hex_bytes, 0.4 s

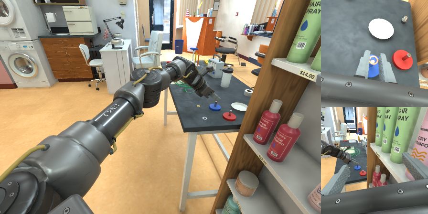R 325 78 223, 23 7 97, 94 -28 -20, 110. L 289 373 696, 78 62 7, 9 0 -100, 19. Camera 438, 0 52 85, 100 0 0

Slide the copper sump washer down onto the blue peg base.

80080080080080080000076D801879800800800D85
